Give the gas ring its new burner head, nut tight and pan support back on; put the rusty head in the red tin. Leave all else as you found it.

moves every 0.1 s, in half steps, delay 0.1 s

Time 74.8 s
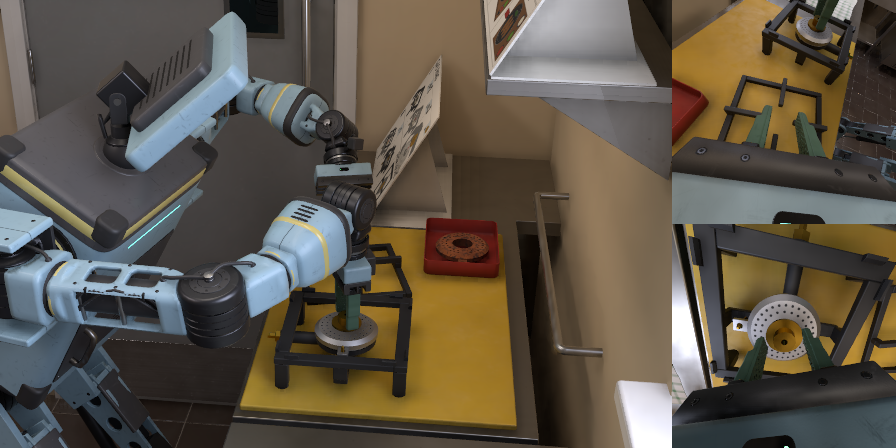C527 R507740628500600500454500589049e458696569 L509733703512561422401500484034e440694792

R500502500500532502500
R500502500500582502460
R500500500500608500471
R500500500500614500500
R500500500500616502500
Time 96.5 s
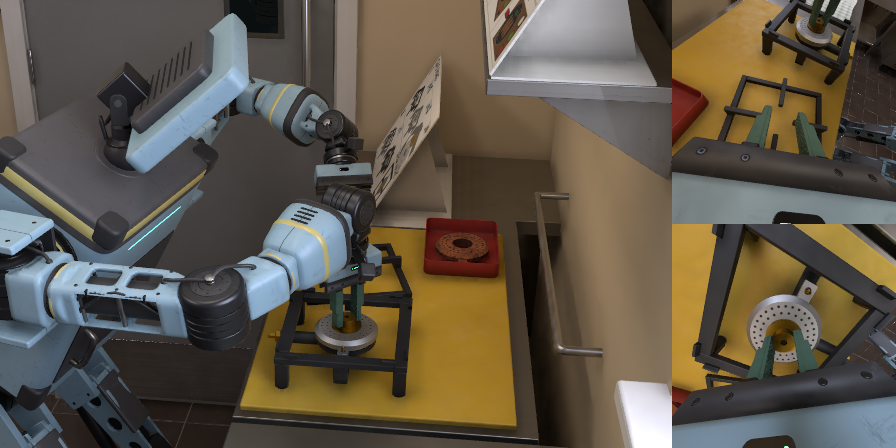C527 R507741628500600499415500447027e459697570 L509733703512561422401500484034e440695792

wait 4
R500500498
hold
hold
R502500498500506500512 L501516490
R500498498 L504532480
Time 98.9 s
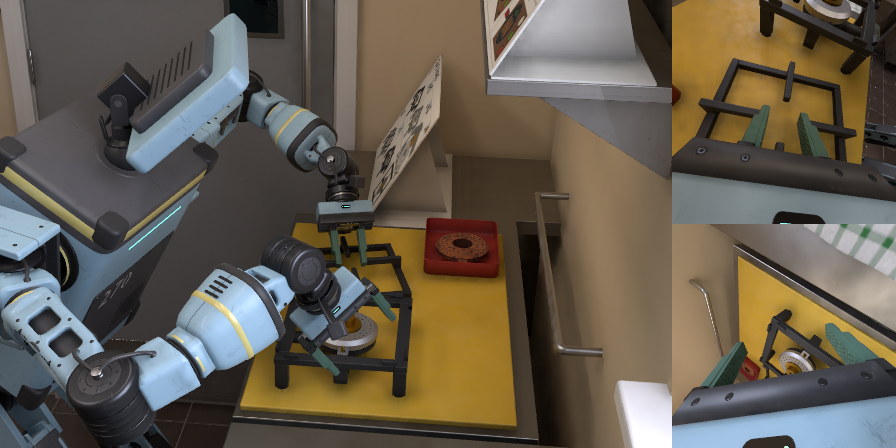C527 R514724583551579534431561462110e423708523 L510751697512561422401500484040e448697790

R506492430516500475500
R504492448512500481500
R503496464507500489500
R501498484504500494500
R500500496
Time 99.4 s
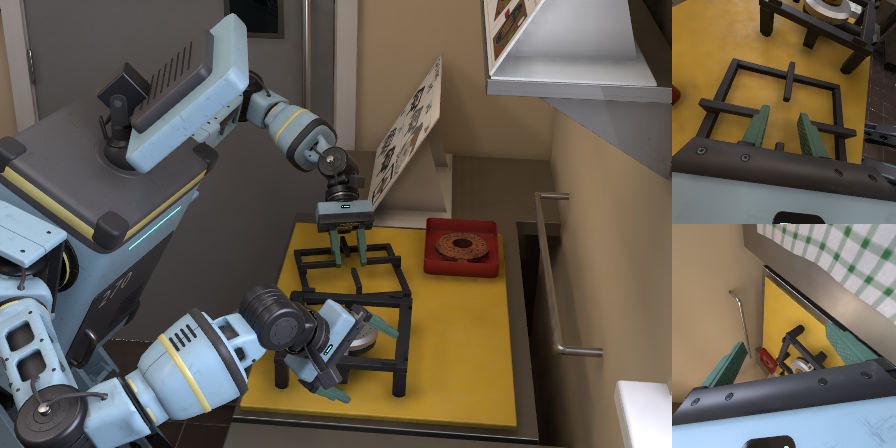C527 R515722568563565543443576470110e413714518 L510750697512561422401500484040e448697790

hold
hold
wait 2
L500478500
L500456500
L502428500
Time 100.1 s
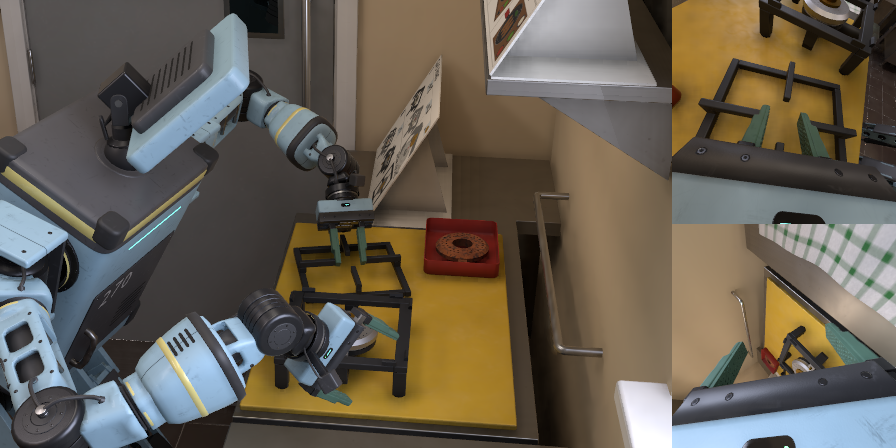C527 R515722569564564543443577470110e413714518 L510747697512561422401499484040e448696790

L500412498
L501402490
L500404476498502498500e514506495
L499432444498508498500
L495464413498512500500
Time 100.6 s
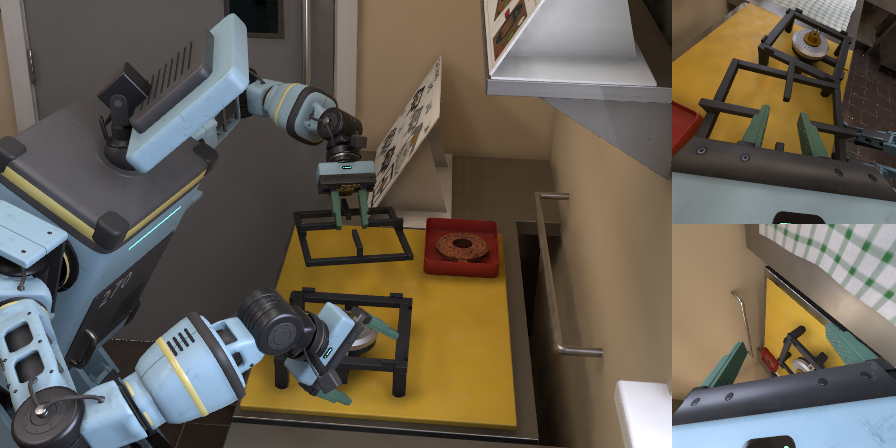C527 R515722569564564543443577470110e413714518 L510725691511562422401500486040e451697789

L493488397498514500500
L493494395496514500500
L493494397496514500500
L493494397498512500500e592518436
L493494397498514498500e586512431
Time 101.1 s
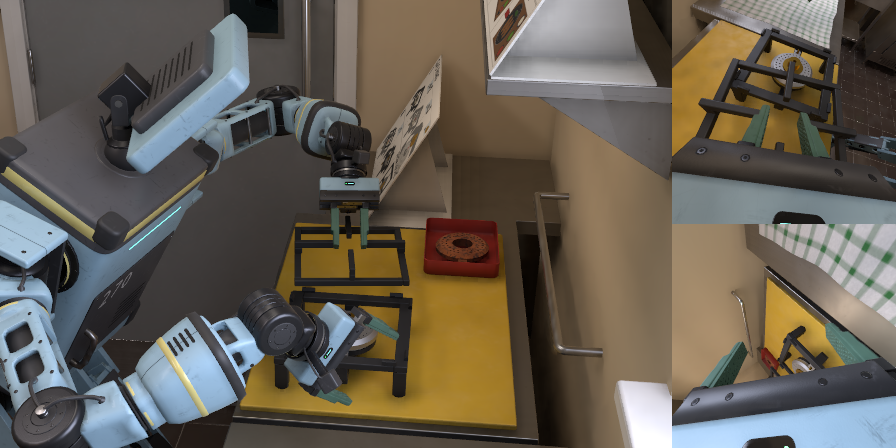C527 R515722569564564543443577470110e413714518 L508725663501562422400499498040e477703776

L493496397498514500500
L495500397498514500500
L495502399498512500500
L494510409498508500500
L495516423
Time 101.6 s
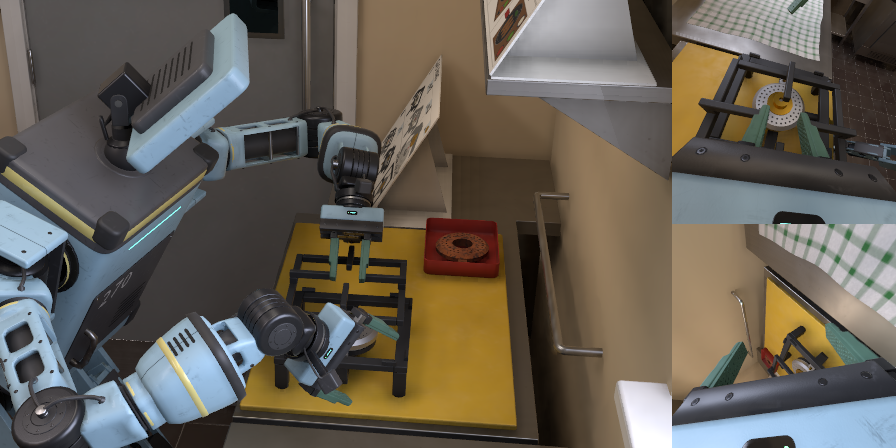C527 R515722568564564543443577470110e413714518 L507727636492562422400499510040e496707753

L497514444e526504452
L499510464
L501502484
hold
hold
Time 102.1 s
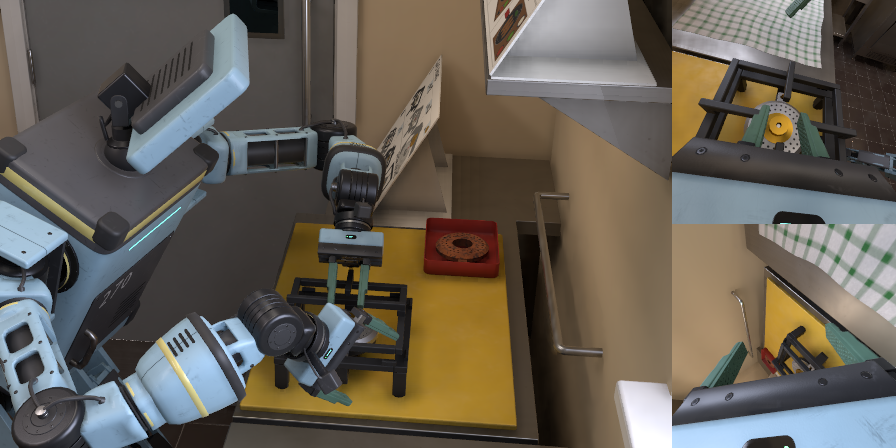C527 R515722568564564543443577470110e413714518 L507730627492562422400499510040e501708745

hold
hold
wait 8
L498502500498502500500
L500510498
L500514500
